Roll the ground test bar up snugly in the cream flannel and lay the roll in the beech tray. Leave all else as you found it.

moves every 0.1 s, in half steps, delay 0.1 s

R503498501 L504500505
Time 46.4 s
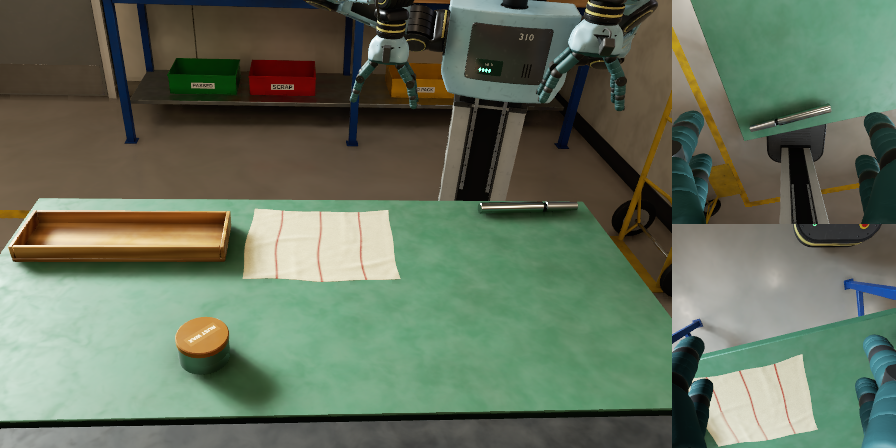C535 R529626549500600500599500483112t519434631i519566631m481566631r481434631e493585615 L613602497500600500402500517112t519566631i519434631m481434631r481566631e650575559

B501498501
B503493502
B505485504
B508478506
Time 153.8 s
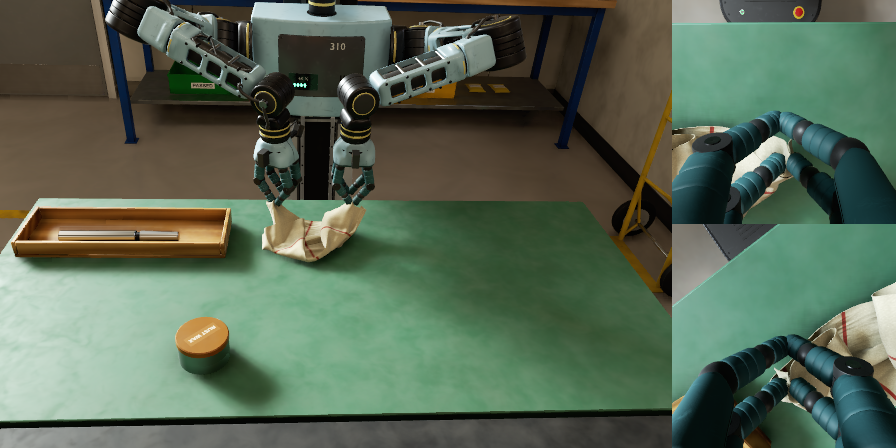C535 R475664503503600506588500452000t518498631i519506633m481511631r481496631e407581527 L512664507499600507600500506000t518502631i519493633m481495632r481509632e581589532

R496480501500474500500 L513482501500518500500
R496472500497464499500 L518476502498524501500
R494468500497458499500 L522470500498530501500
R492466501497454499500 L524466502498532501500
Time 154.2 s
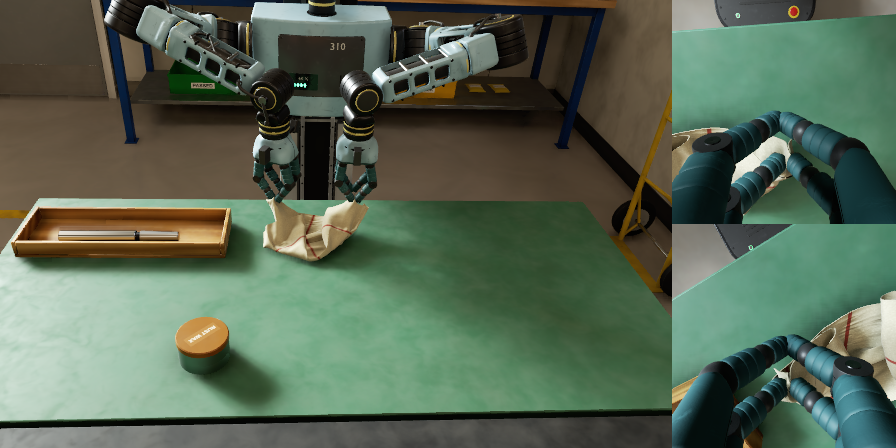C535 R474661503502600506593500463000t518498631i519506633m481511631r481496631e406581527 L514662507500600506600500498000t518502631i519493633m481495632r481509632e583589533

R492466501498454501500 L526464501498534501500
R492466501497454499500e492494507 L528464500498536501500
R492464501497454499500 L528462500498536501500
R492464501497454499500 L528464500498536501500
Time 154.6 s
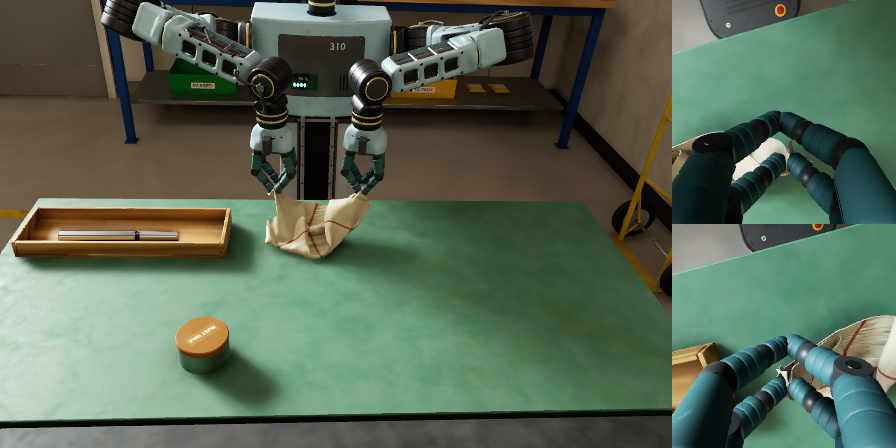C535 R473655503502600505599499488000t518498631i519506633m481511631r481496631e404581528 L518656506500600505598501479000t518502631i519493633m481495632r481509632e587588536

R492464501498452501500 L528464500498536501500
R492466501498452501500 L528464500498536501500
R492466501498452501500 L528464500498536501500
R492466501497454499500 L526464501496534501500
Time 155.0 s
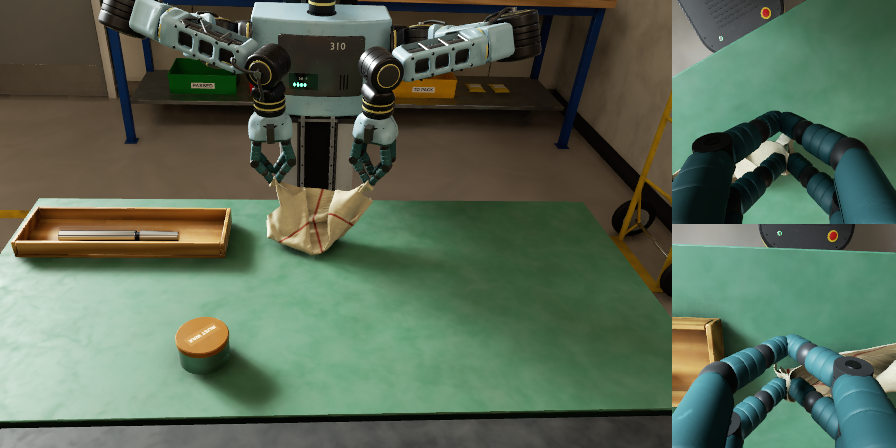C535 R471650502501600504599499515000t518498631i519506633m481511631r481496631e402580530 L523650506500600504591502459000t518502631i519493633m481495632r481509632e590587539

R492466501497454499500e495494508 L526462501496534501500
R492464501497454499500 L526462501497536499500
R492464501496454501500 L528464500497536499500
R492464501496454501500 L528464500497536499500
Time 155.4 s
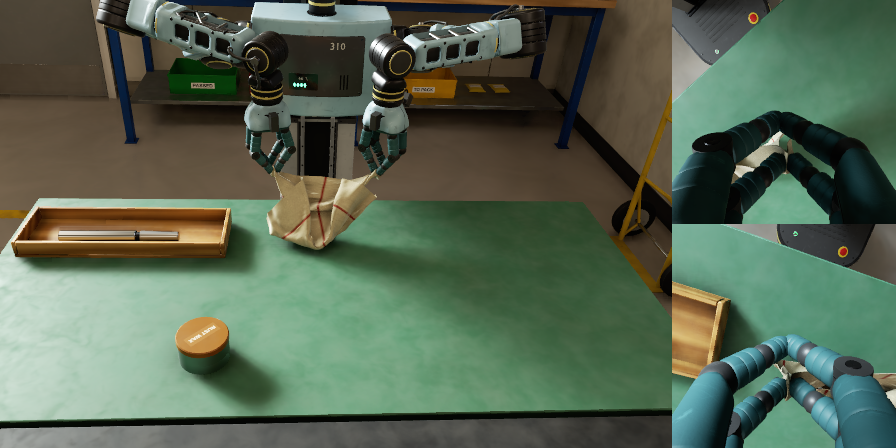C535 R470644502500600503591498541000t518498631i519506633m481511631r481496631e400580531 L527644506500600502581501442000t518502631i519493633m481495632r481509632e594587542

R492466501496454500500 L528464500498536501500
R492466501497454499500 L526464501498534501500
R492466501497454499500 L523466500498532501500
R492468501498458501500 L522472500498528501500e509494514
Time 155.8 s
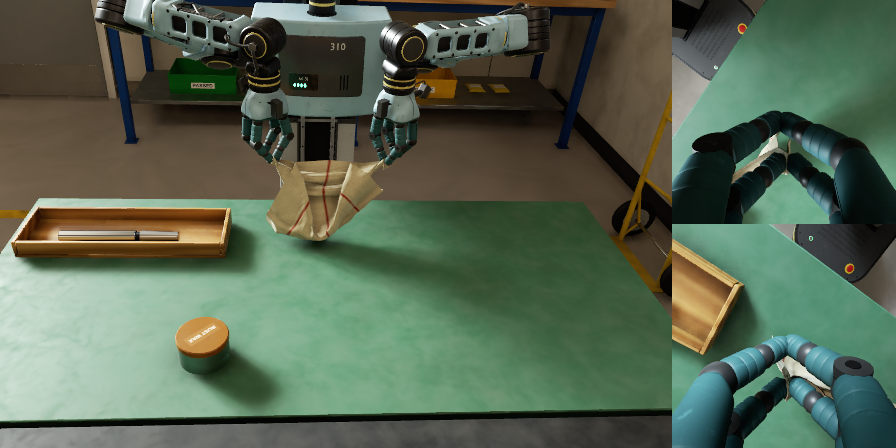C535 R469638502500600501578499563000t518498631i519506633m481511631r481496631e399580532 L532638505500600501567501426000t518502631i519493633m481495632r481509632e597587545

R494474500498466501500 L517478500498522501500
R496482501498474501500 L513482501498516501500
hold
R499494503500492500500
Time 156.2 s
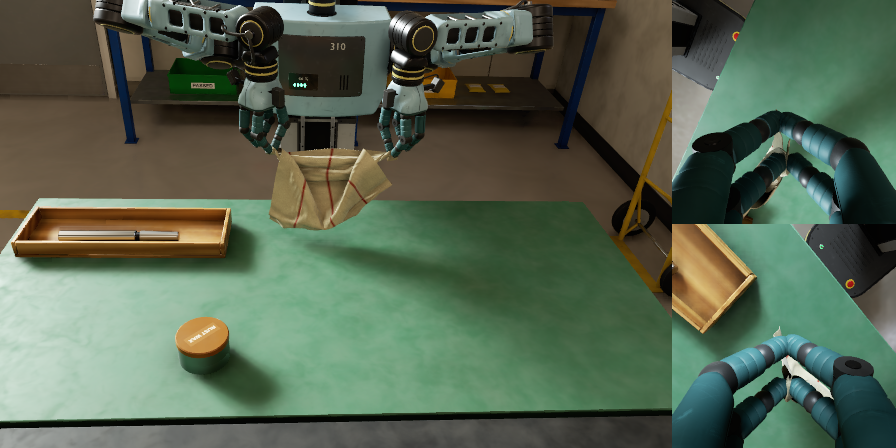C535 R468634502500600500562500578000t518498631i519506633m481511631r481496631e398580533 L535634505500600500556500417000t518502631i519493633m481495632r481509632e599586547

Re503494501
hold
hold
hold
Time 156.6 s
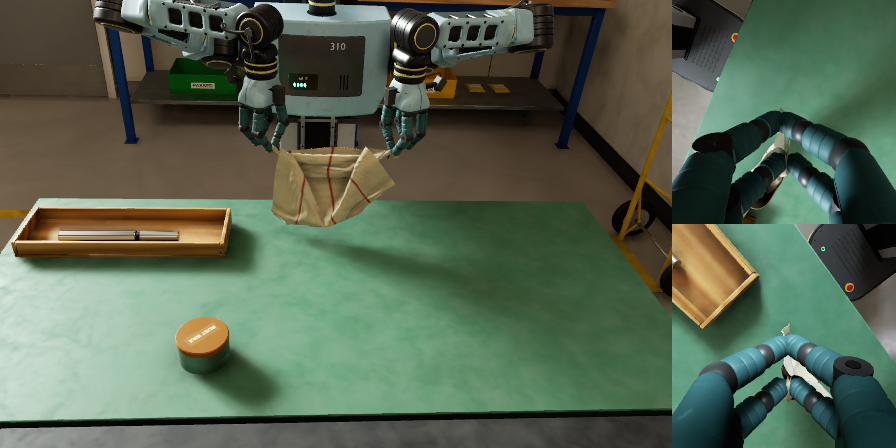C535 R468633502500600500560500580000t518498631i519506633m481511631r481496631e398579533 L535634505500600500555500417000t518502631i519493633m481495632r481509632e599586547

hold
hold
hold
hold
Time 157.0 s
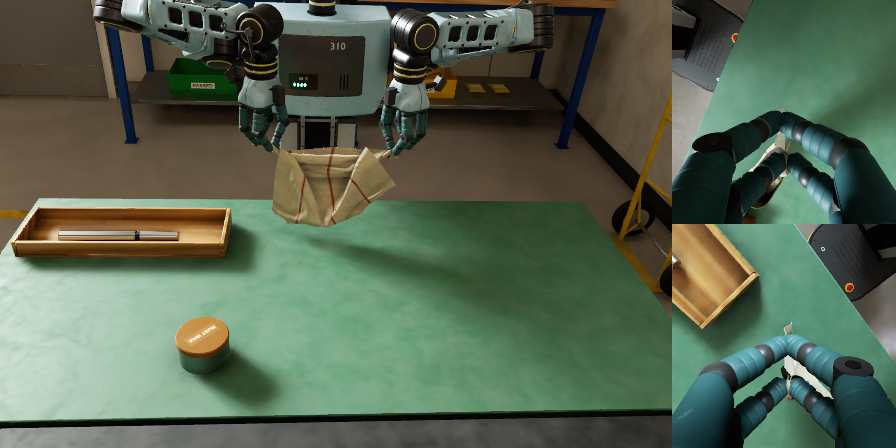C535 R468633502500600500560500580000t518498631i519506633m481511631r481496631e398579533 L535634505500600500555500417000t518502631i519493633m481495632r481509632e599586547

hold
hold
hold
hold
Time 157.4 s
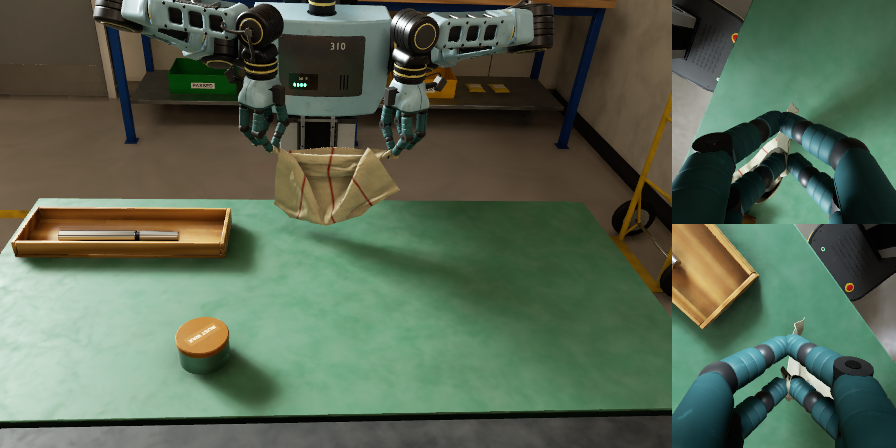C535 R468633502500600500560500580000t518498631i519506633m481511631r481496631e398579533 L535634505500600500555500417000t518502631i519493633m481495632r481509632e599586547

hold
hold
hold
hold
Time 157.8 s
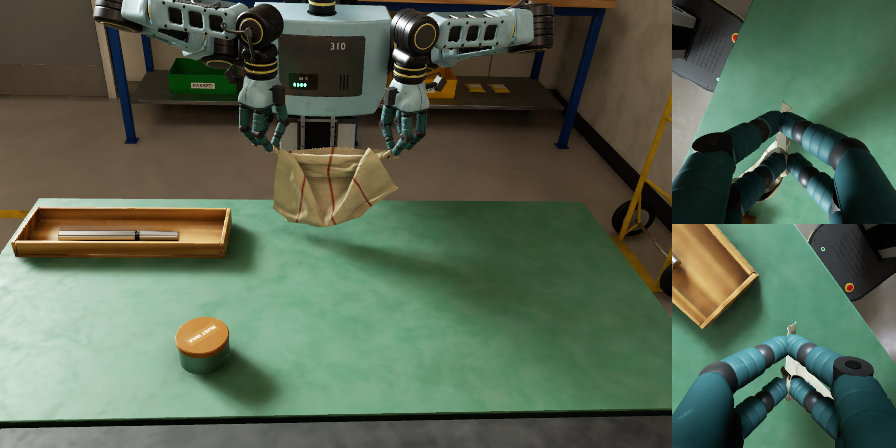C535 R468633502500600500560500580000t518498631i519506633m481511631r481496631e398579533 L535634505500600500555500417000t518502631i519493633m481495632r481509632e599586547

hold
hold
hold
hold
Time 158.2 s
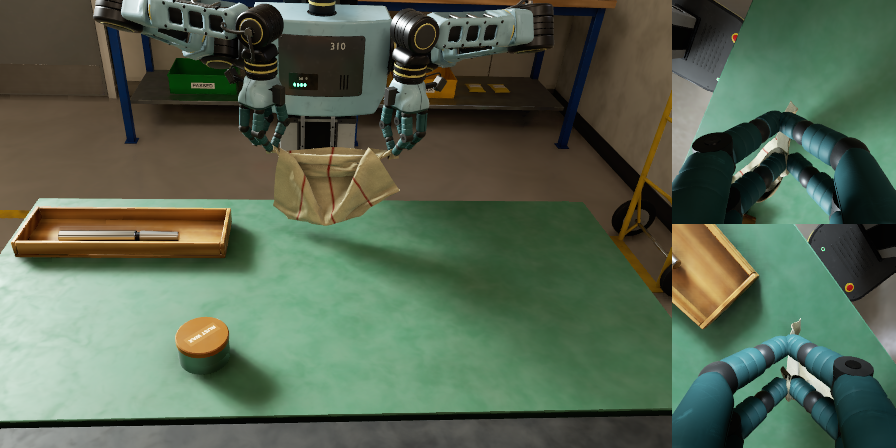C535 R468633502500600500560500580000t518498631i519506633m481511631r481496631e398579533 L535634505500600500555500417000t518502631i519493633m481495632r481509632e599586547

hold
hold
hold
hold
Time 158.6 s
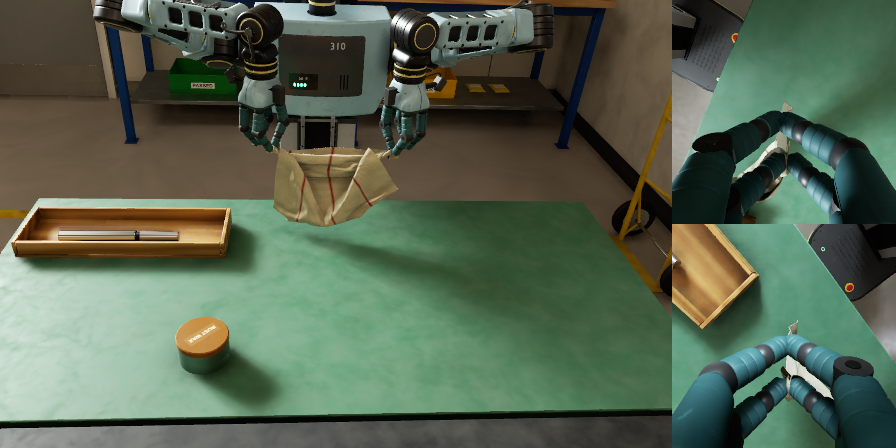C535 R468633502500600500560500580000t518498631i519506633m481511631r481496631e398579533 L535634505500600500555500417000t518502631i519493633m481495632r481509632e599586547

hold
hold
hold
hold
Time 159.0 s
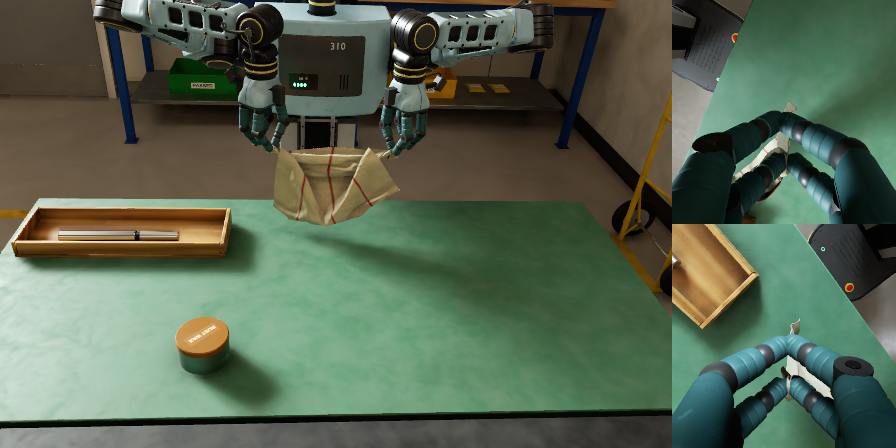C535 R468633502500600500560500580000t518498631i519506633m481511631r481496631e398579533 L535634505500600500555500417000t518502631i519493633m481495632r481509632e599586547

hold
hold
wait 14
R500498483500492500500 L504498481500508500500
R499498464500484500500 L506498459500514500500
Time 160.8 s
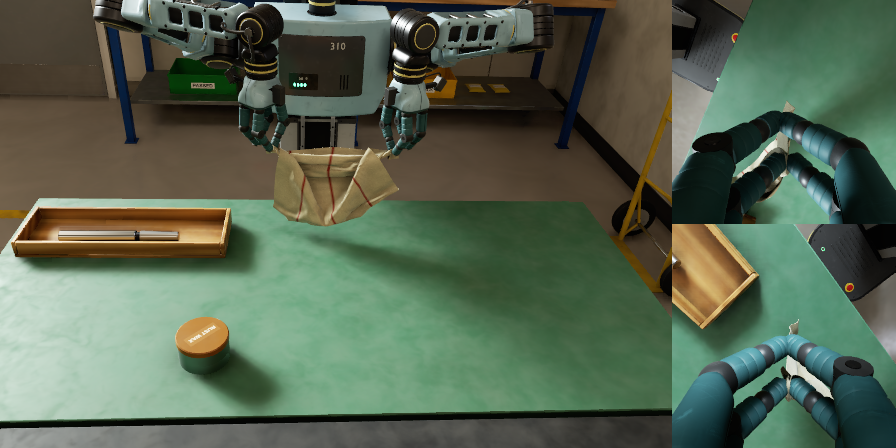C535 R468633502500600500560500580000t518498631i519506633m481511631r481496631e398579533 L535634505500600500555500417000t518502631i519493633m481495632r481509632e599586547

R498498439500474500500 L510496436500520500500
R499498423500468500500 L512496423500524500500
R498498415500464500500e535510474 L514496418499526498500
R500496415497464499500 L515496415497528499500
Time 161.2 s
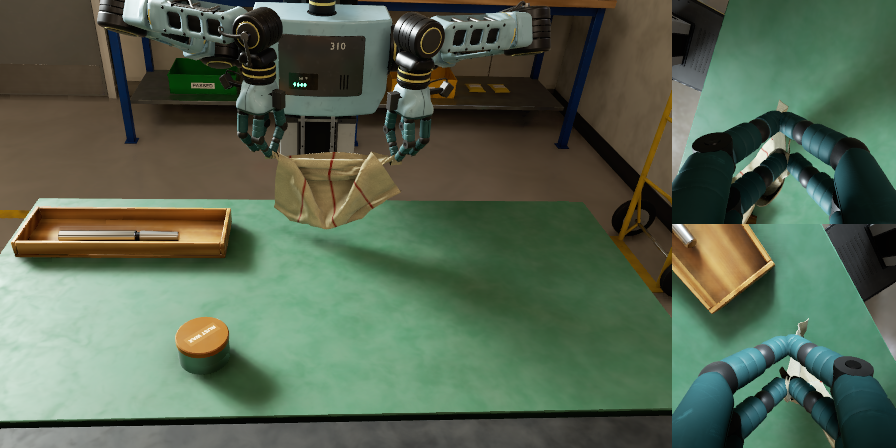C535 R468633494500600501550500587000t518498631i519506633m481511631r481496631e401581530 L537633496499600501547501412000t518502631i519493633m481495632r481509632e596587544

R500496415497462499500 L516496417497528499500
R500496415497462499500 L515496420498526501500
R499502423498464501500 L513506431498524501500
R499510441498468501500 L511518451498522501500
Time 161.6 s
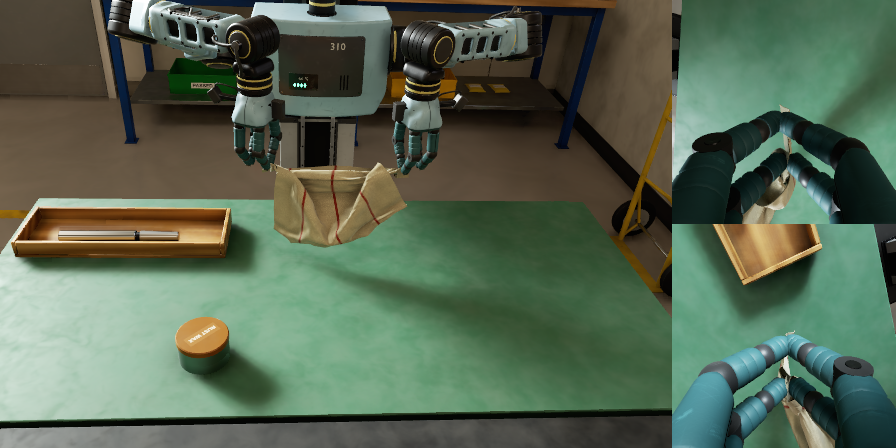C535 R468633479500600501530499595000t518498631i519506633m481511631r481496631e407583526 L539633482500600501533501406000t518502631i519493633m481495632r481509632e590588538

R496524478498476501500 L506532487497516499500
R497538516e485510501 L501542521
R495548543 L498548546
R495552555 L498550556
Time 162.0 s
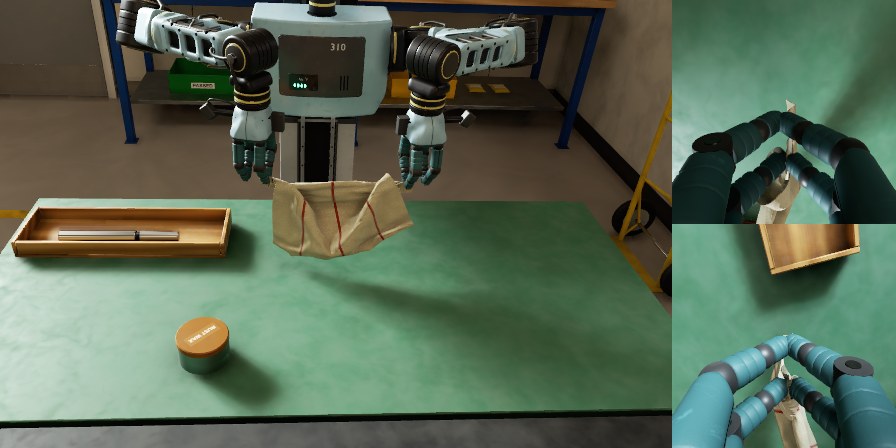C535 R468636472500600501516499599000t518498631i519506633m481511631r481496631e410586523 L541637477500600500523500403000t518502631i519493633m481495632r481509632e589590536

R496554557 L498552556
R498554556 L497554555
R497554555 L497554555e527512520
R496554557 L498552556
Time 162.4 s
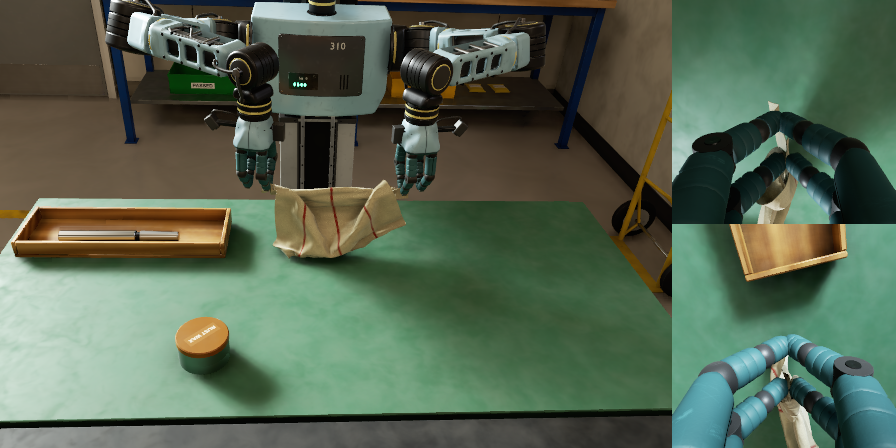C535 R467645481500600500515500599000t518498631i519506633m481511631r481496631e404588525 L540646486500600500523500403000t518502631i519493633m481495632r481509632e595593540

R494554558e476512509 L496552557
R497554559 L496550557
R496554557 L498552556
R498554556500500500500 L497552555
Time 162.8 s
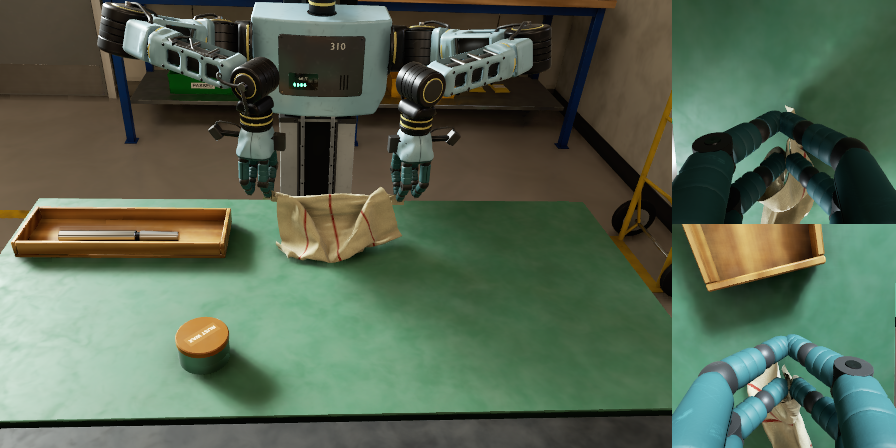C535 R466654490500600500515500599000t518498631i519506633m481511631r481496631e400590526 L540655495500600499523499403000t518502631i519493633m481495632r481509632e599595543

R496552557 L497554555
R496552557 L495552555
R495548555 L497548555
R497546555e493510503 L496544553
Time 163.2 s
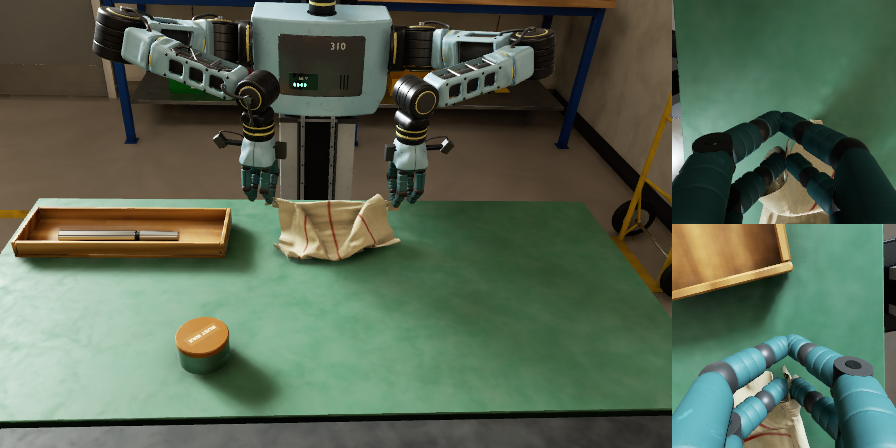C535 R466663499500600500515500599000t518498631i519506633m481511631r481496631e396593527 L539664504500600500523500403000t518502631i519493633m481495632r481509632e602598546

R498542550 L499540549
R498536546 L498536546
R497534544 L497532544
R497532544 L497530544
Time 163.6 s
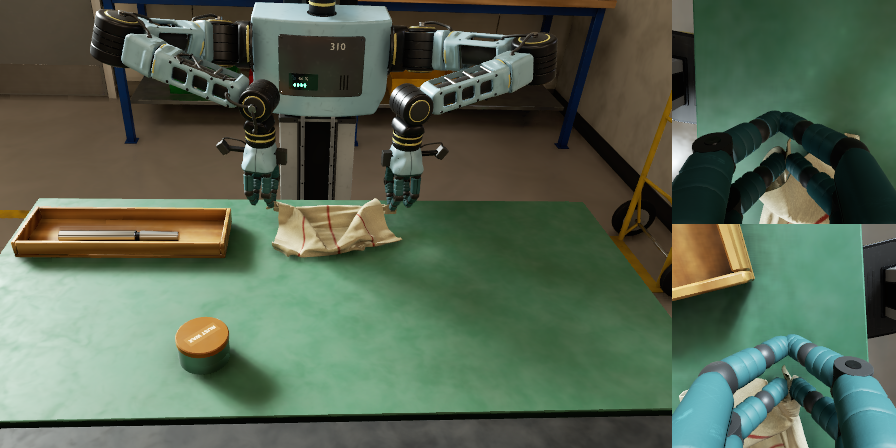C535 R466670507500600500515500599000t518498631i519506633m481511631r481496631e395594528 L539671512500600500523500403000t518502631i519493633m481495632r481509632e605601548

R497530542 L497530542
R498526539 L497526537
R498518529 L497518527
L499508515
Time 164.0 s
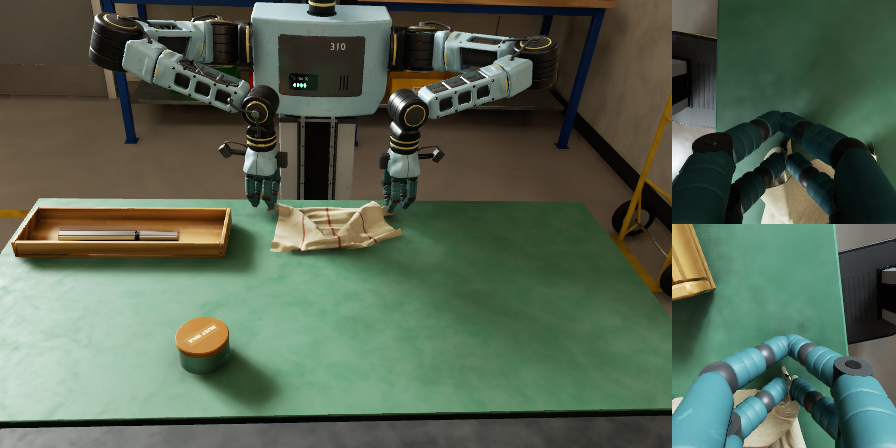C535 R465676514500600500515500599000t518498631i519506633m481511631r481496631e394596528 L538676518500600500523500403000t518502631i519493633m481495632r481509632e606604549

hold
hold
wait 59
R498500501 L501500502
R494500500 L505500502
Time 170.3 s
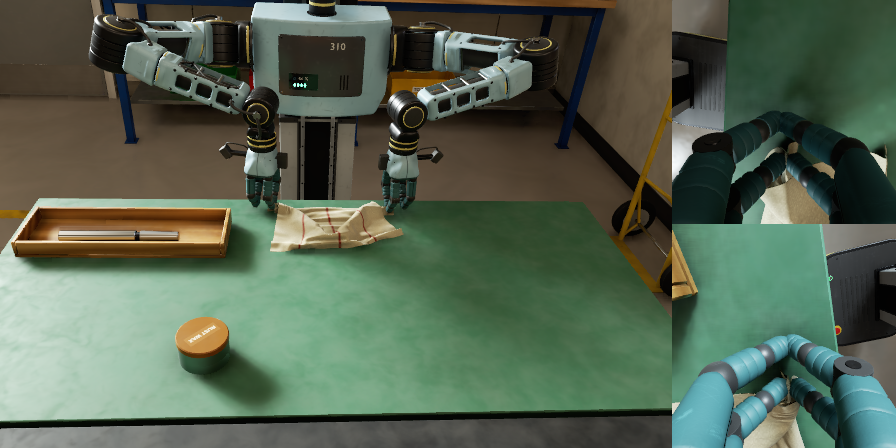C535 R465677516500600500515500599000t518498631i519506633m481511631r481496631e394597528 L538677520500600500523500403000t518502631i519493633m481495632r481509632e606604549

R488500502 L511500502
R485498501 L514500503
R484498502 L516498503
R485498501 L514498503
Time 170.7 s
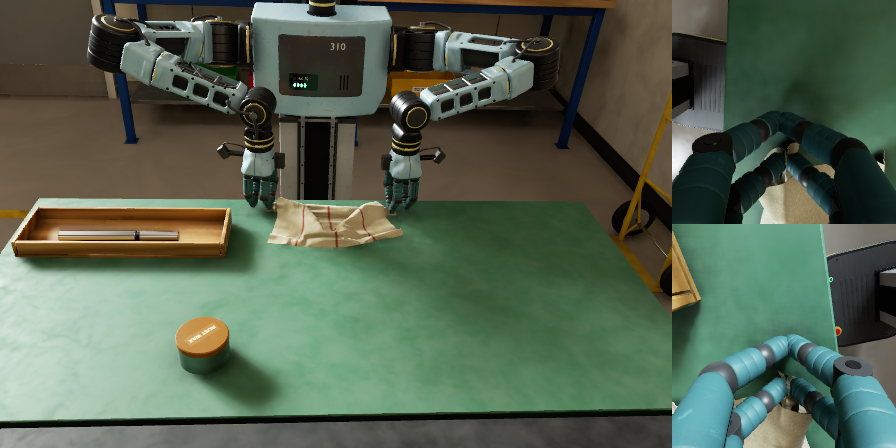C535 R463677516500600500515500599000t518498631i519506633m481511631r481497631e393597529 L540677520500600500523500403000t518502631i519493633m481495632r481509632e607604551

R484500502 L516498503
R501500502 L498500501
hold
hold
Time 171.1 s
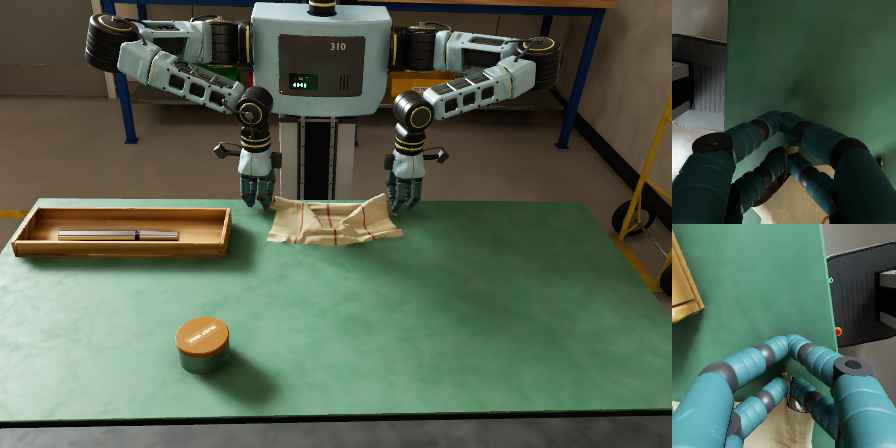C535 R463677516500600500515500599000t518498631i519506633m481511631r481496631e391598530 L541677520500600500523500403000t518502631i519493633m481495632r481509632e609605552

hold
hold
hold
hold
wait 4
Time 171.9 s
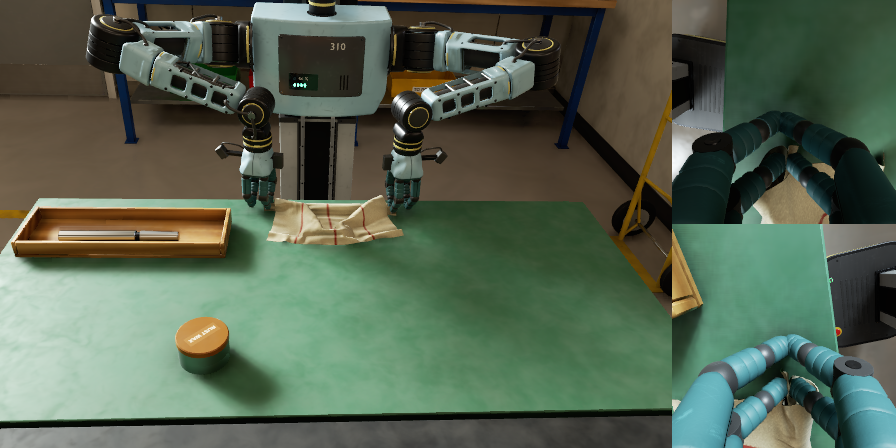C535 R463677516500600500515500599000t518498631i519506633m481511631r481497631e392598529 L540677520500600500523500403000t518502631i519493633m481495632r481509632e608605551

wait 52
L499498503
R501500502 L494498502
L493498503
R503498501 L492500501
R501498502 L494500502
L496500501
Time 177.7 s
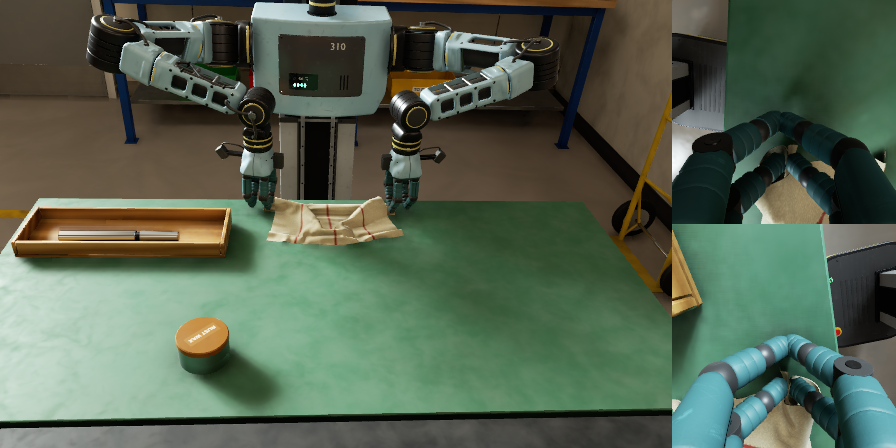C535 R463677516500600500515500599000t518498631i519506633m481511631r481496631e392598529 L540677520500600500523500403000t518502631i519493633m481495632r481509632e607605551

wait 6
Li500546458r500454460
R501500502499500498500 Lt500478484i500538470m500535471r500462471
R501500502500500496500 Lt500498495i500514489m500512490r500485490
R499500503500498496500 Lt500514500i500492497m500490498r500507498
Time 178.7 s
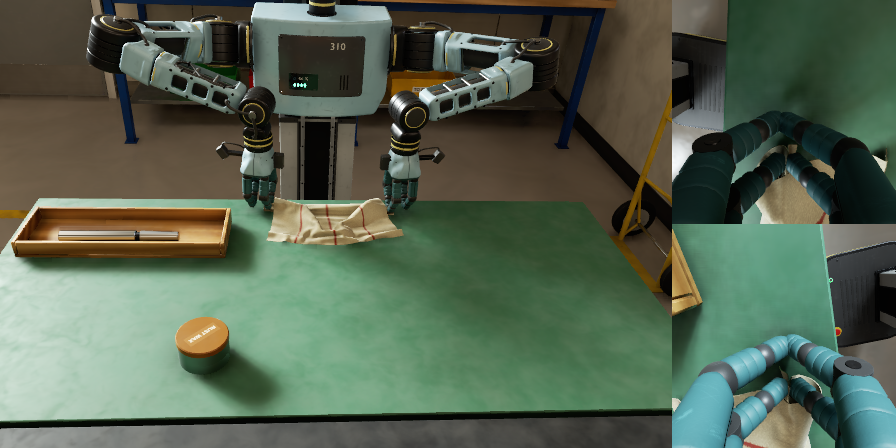C535 R463677516500600500515500599000t518498631i519506633m481511631r481496631e392597529 L539677520500600500523500403000t518502631i519493633m481495632r481509632e607605550

R499498503500498494500 Lt500516501i500487499m500486499r500511499
R498498501500498494500 L501498502m500484501r500514501
R498498501499498492500 L510494503m500490501r500509501
R498500501499498492500 L519488504t500502500m500497500r500503500
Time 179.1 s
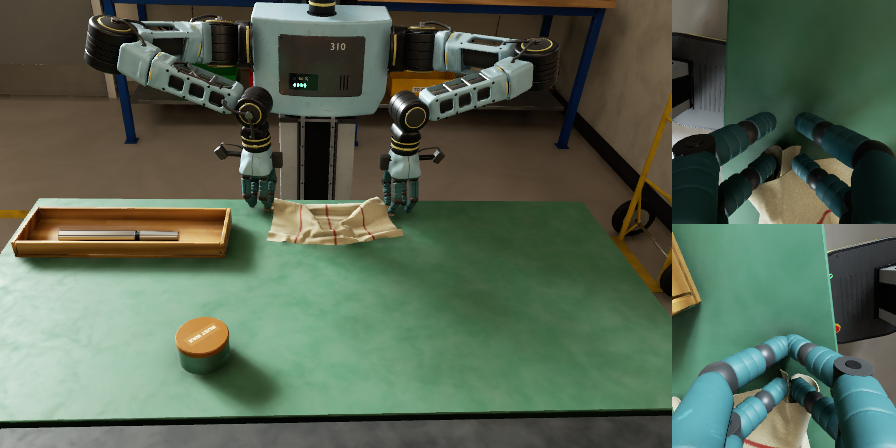C535 R463677516503600500514500599000t518498631i519506633m481511631r481496631e390598530 L539677520500600500523500403016t518517631i519485631m481484631r481516631e607605550

R499500503499498492500 L523470504498502501500
R499500503501496491500 L522452502m500501500r500499500
R499498503500496489500 L516434498496504500500
R498500501500496489500 L505428492496504500500
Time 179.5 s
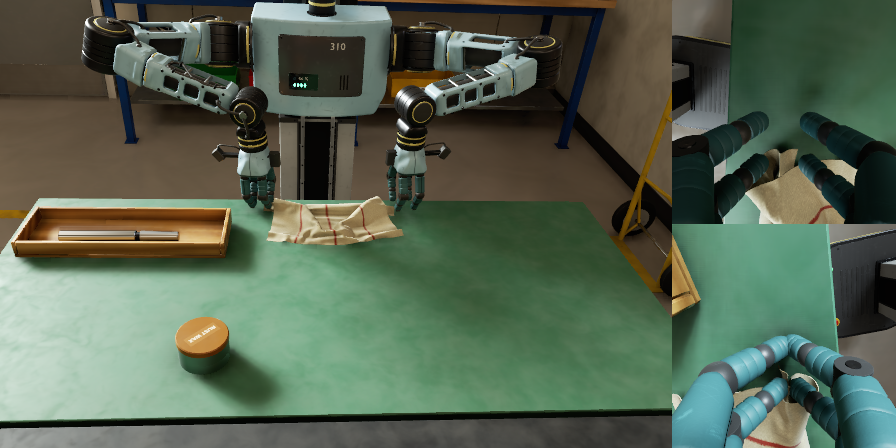C535 R463677516508600500513499599000t518498631i519506633m481511631r481496631e388599532 L542673520500600499522499402022t518519631i519481631m481480631r481520631e610604554

R498500501500498487500 L479436474495506498500
R498500501500496487500 L453450454495506498500
R498500501500496487500 L430466434495508498500e436466421
R497500499500496487500 L417478427496508500500e426468417
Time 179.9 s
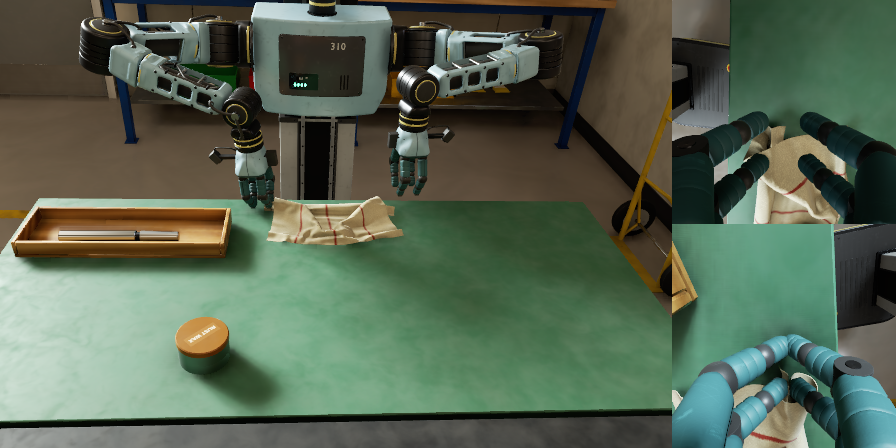C535 R463677516514599500511498599000t518498631i519506633m481511631r481496631e384601535 L541663516500600497519497402022t518519631i519481631m481481631r481519631e608600553

R498498501500496487500 L412484424496508500500
R499498503500498487500 L412486426494506500500
R499498503500496487500 L412486426494506500500
R499500503500498489500 L412488426492506501500
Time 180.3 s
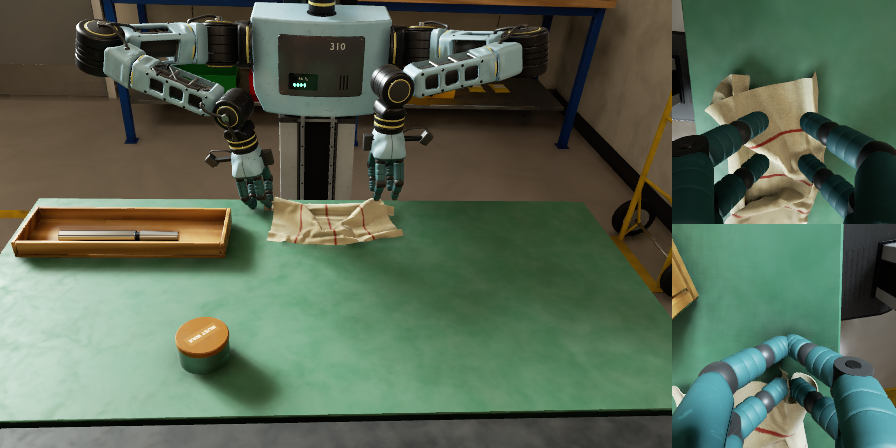C535 R463677515521598501508497600000t518498631i519506633m481511631r481496631e381603538 L527659504501600495515495401022t518519631i519481631m481481631r481519631e595596539

R498500501500496489500 L410492431492506501500
R500500500500498489500 L410498442492506501500
R500500500499498492500 L413506456494506500500
R501500502499498492500 L415512468494506500500
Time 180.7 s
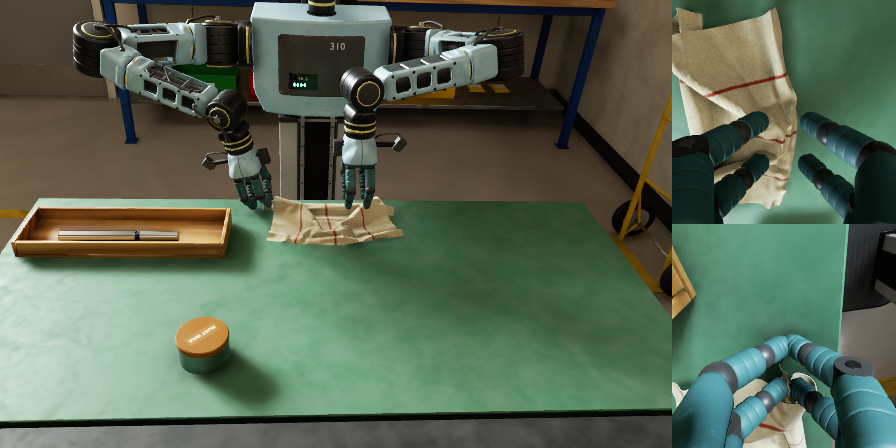C535 R463677515527596501507497600000t518498631i519506633m481511631r481496631e379604541 L513658492501600492512492401022t518519631i519481631m481481631r481519631e581595530

R501500502500498494500 L416518476494506500500
R501500502500498494500 L416520482
R500500500500498494500 L416524487494504502500
L419522488494504502500
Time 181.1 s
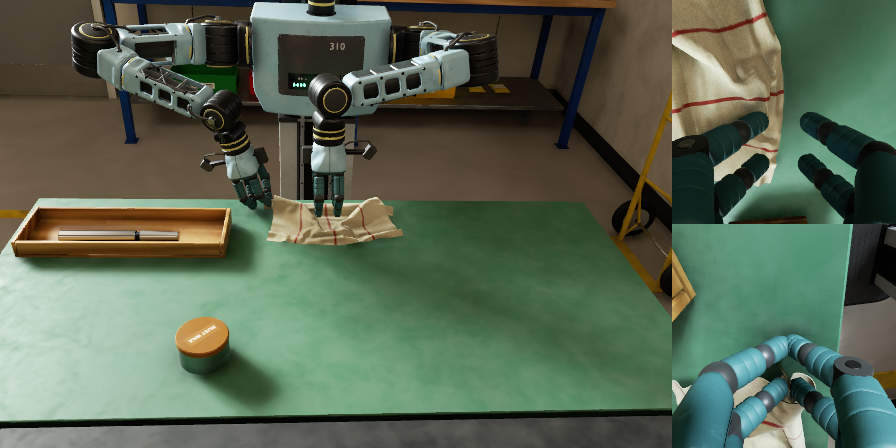C535 R463677515531595502505497600000t518498631i519506633m481511631r481496631e377605543 L498660487502599489509489401022t518519631i519481631m481481631r481519631e567596524

R503500501500498496500 L428520491494506500500
R503502501 L440518493
L462512495
R503502501499500498500
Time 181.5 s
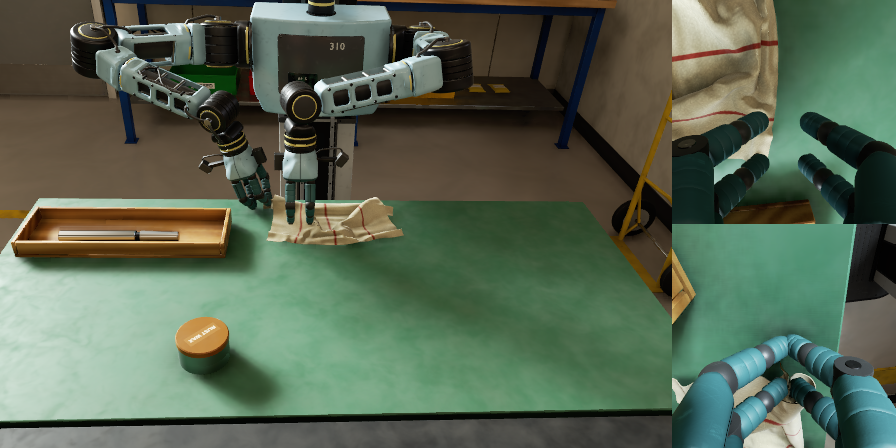C535 R463677515534594502504496600000t518498631i519506633m481511631r481496631e377606544 L486664485501599487506487401022t518519631i519481631m481481631r481519631e555599522

L496502500
hold
hold
hold
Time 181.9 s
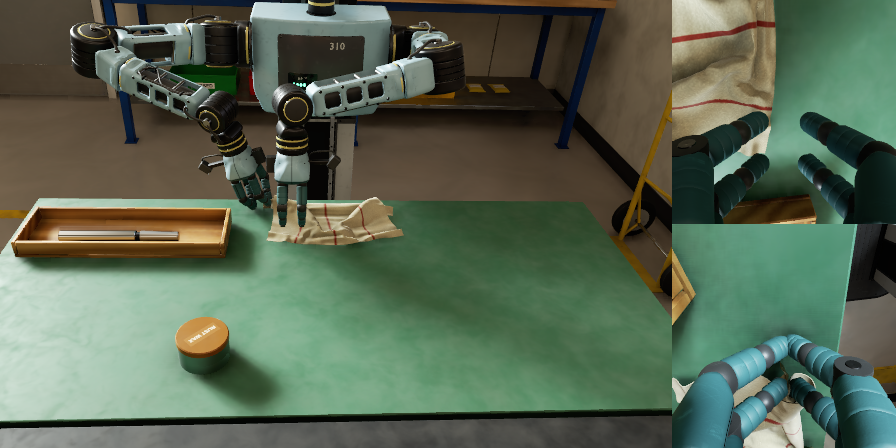C535 R463676515534594502504496600000t518498631i519506633m481511631r481496631e376606544 L483665485501599486506486401022t518519631i519481631m481481631r481519631e552600522

hold
hold
L504498500
hold
hold
L503500501
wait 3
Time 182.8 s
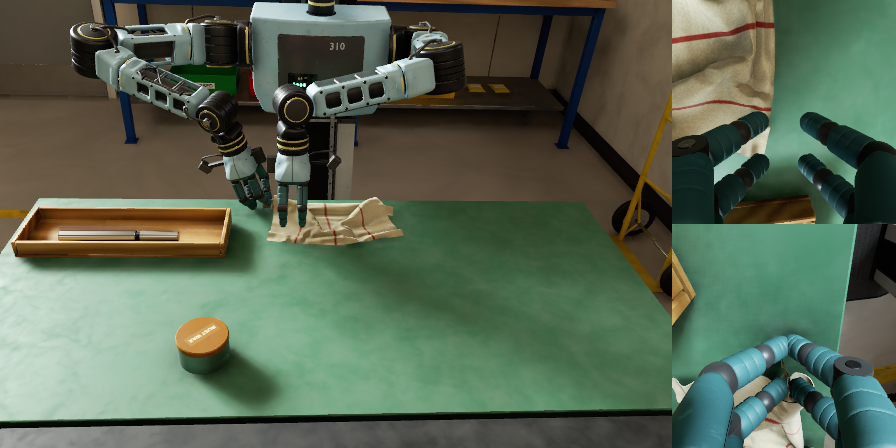C535 R463676515534594502504496600000t518498631i519506633m481511631r481497631e376606544 L483665484501599486506486401022t518519631i519481631m481481631r481519631e553600522

hold
hold
hold
hold
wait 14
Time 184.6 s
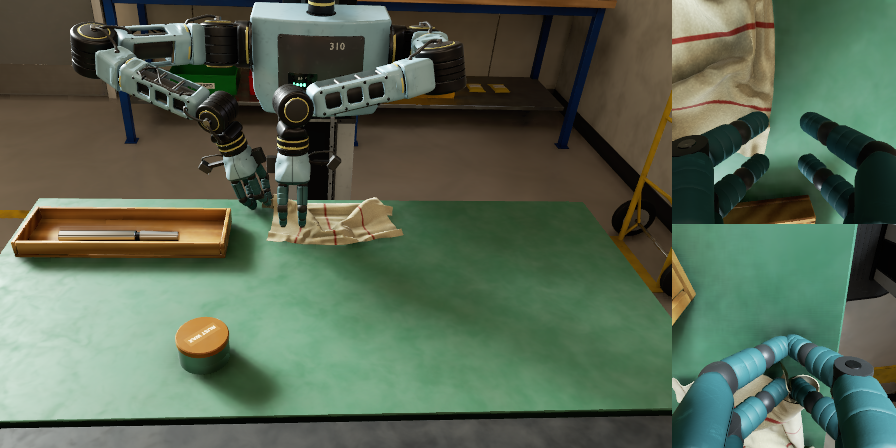C535 R463676515534594502504496600000t518498631i519506633m481511631r481497631e376606544 L483665484501599486506486401022t518519631i519481631m481481631r481519631e553600522

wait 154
L490514502
L479528501
L470544501
L470550499
L478550500
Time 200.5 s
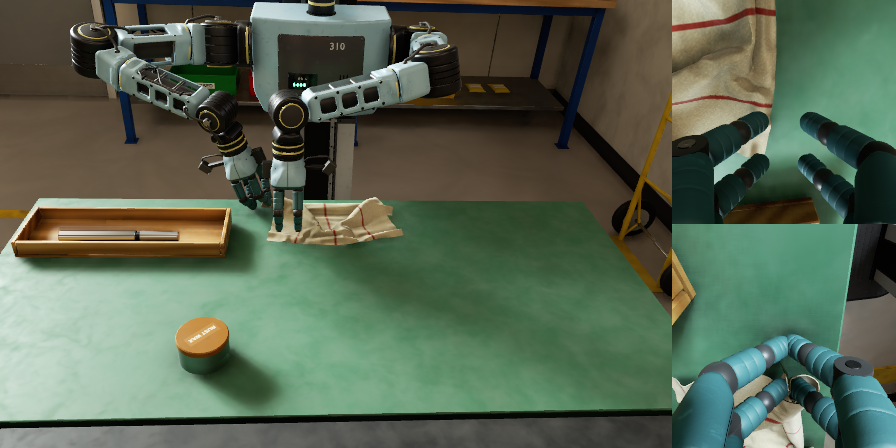C535 R463676515534594502504496600000t518498631i519506633m481511631r481497631e376606544 L481668484501599487506486401022t518519631i519481631m481481631r481519631e550602521

L490544502
L498536501
L501526502
L501516502
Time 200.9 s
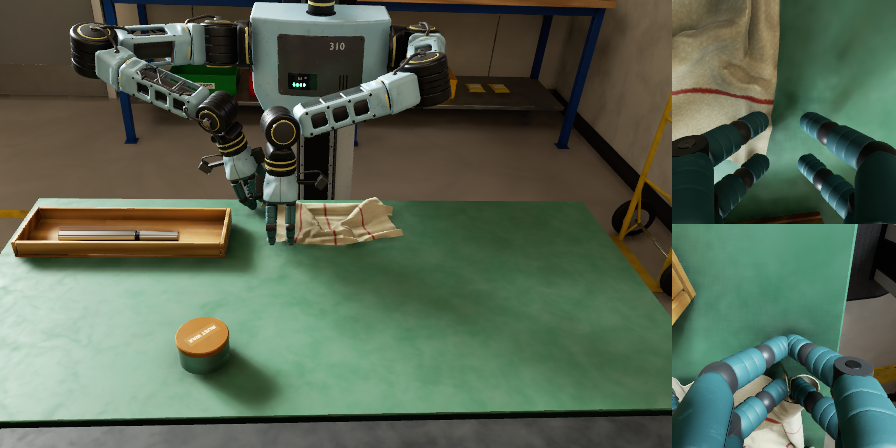C535 R463676515534594502504496600000t518498631i519506633m481511631r481497631e376606544 L478676484501599487506486401022t518519631i519481631m481481631r481519631e546606521

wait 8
Lm500500501
hold
hold
hold
hold
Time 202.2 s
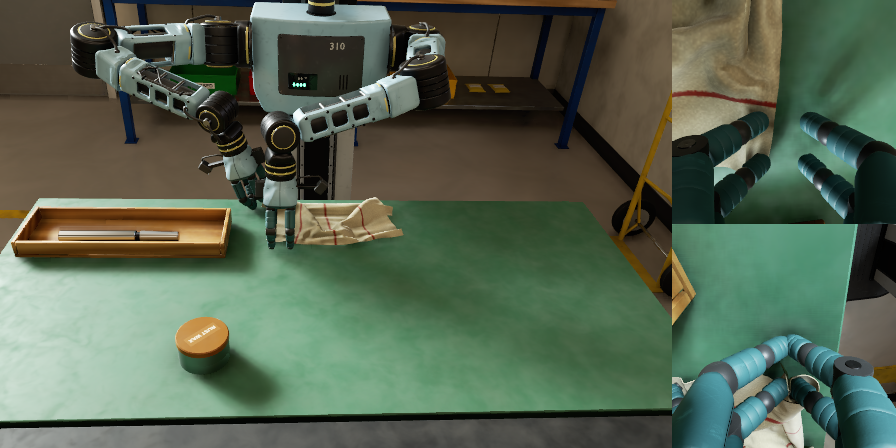C535 R463676515534594502504496600000t518498631i519506633m481511631r481497631e376606544 L478678484501599486506486401022t518519631i519481631m481481631r481519631e546607521

Lm500499500
hold
Lm500498500
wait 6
L502502499498500501500m500498501
L502502493496500501500
L501502485494500500500
L500502477491500499500
L499500470489500498500
L500500466487500499500i500499500
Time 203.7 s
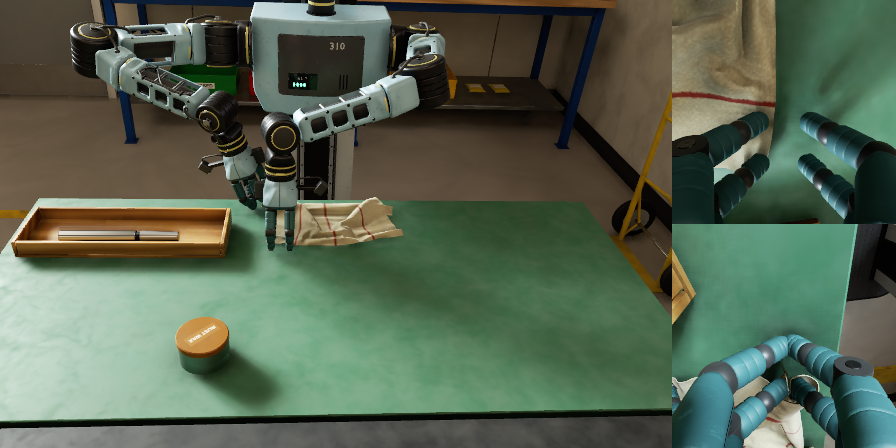C535 R463676515534594502504496600000t518498631i519506633m481511631r481497631e376606544 L477678482501599484505484401022t518519631i519481631m481481631r481519631e545607521

L499500464485500499500
L499500462485500499500
L498500460485500499500
L498500460483500500500i500501500m500499501
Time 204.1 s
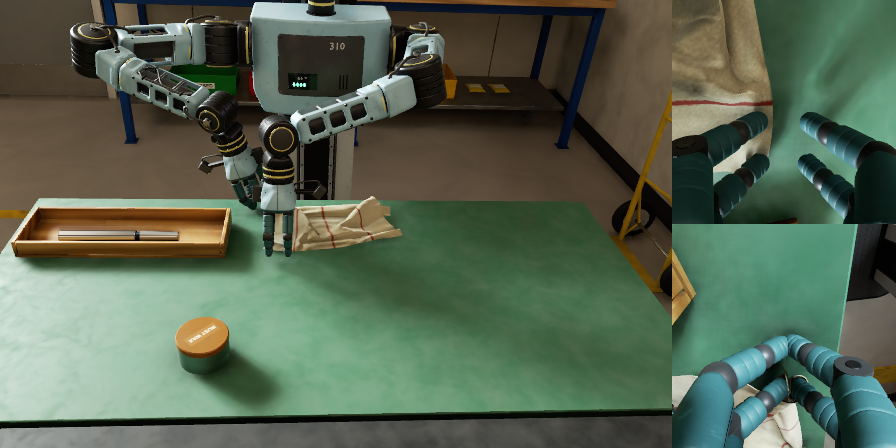C535 R463676515534594502504496600000t518498631i519506633m481511631r481497631e376606544 L477678476501597477505477403022t518519631i519480631m481481631r481519631e544607521

L498500460483500500500
L499500462485500499500
L499500462485500499500
L499502464487500499500
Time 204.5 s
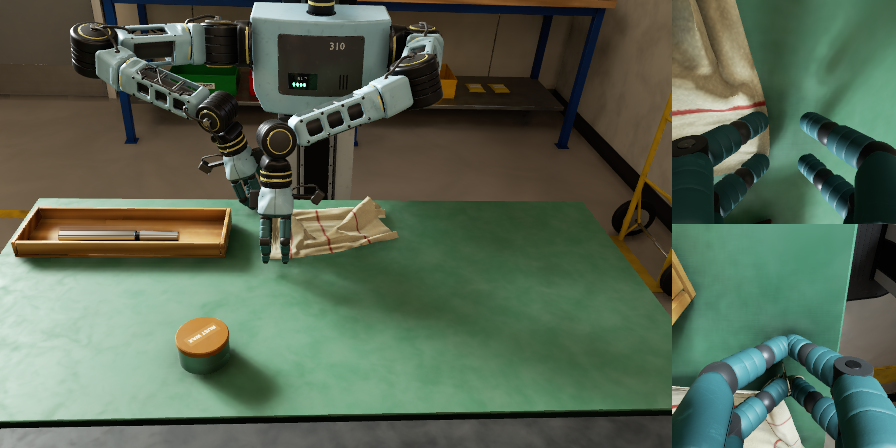C535 R463676515534594502504496600000t518498631i519506633m481511631r481497631e376606544 L476677470501595469505469405022t518519631i519481631m481480631r481519631e541607522

Rr500540462 L500502466487500499500
L501502468487500499500
L500502472487498499500
L501502474m500501500
